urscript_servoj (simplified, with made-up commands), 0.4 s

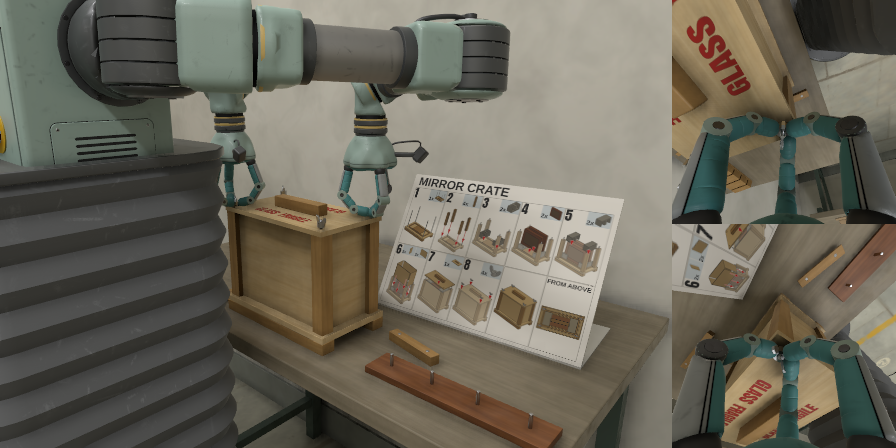R joints 88 34 -94 105 -125 103 32, 481 -141 1025, 0 0 -100, -99 -13 0, 7, tips 0 -16 133, 8 3 132, -1 9 130. L joints 107 28 -120 130 -114 75 -99, 366 115 1025, 1 0 -100, -100 -7 -1, 8, tips 0 12 131, 11 -8 133, -12 -2 131. Torso joints 476. Base. Camera -227 -738 1261, 69 67 -26, 69 -72 -1
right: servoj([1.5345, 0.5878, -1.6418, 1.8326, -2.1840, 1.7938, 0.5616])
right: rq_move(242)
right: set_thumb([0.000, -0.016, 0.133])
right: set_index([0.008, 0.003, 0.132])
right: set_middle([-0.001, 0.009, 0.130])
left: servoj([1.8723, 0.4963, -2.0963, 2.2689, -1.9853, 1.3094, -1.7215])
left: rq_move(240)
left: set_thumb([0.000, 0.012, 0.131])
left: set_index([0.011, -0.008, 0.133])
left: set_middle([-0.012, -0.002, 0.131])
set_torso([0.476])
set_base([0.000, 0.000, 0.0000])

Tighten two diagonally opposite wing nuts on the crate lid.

right: servoj([1.4564, 0.5793, -1.5306, 1.8211, -2.2841, 1.9103, 1.2647])
right: rq_move(255)
right: set_thumb([0.000, -0.002, 0.123])
right: set_index([-0.008, -0.005, 0.118])
right: set_middle([0.004, -0.006, 0.121])
left: servoj([1.8726, 0.4918, -2.0972, 2.2650, -1.9806, 1.3087, -1.7303])
left: rq_move(255)
left: set_thumb([0.000, 0.004, 0.127])
left: set_index([-0.005, 0.013, 0.113])
left: set_middle([0.004, -0.009, 0.124])
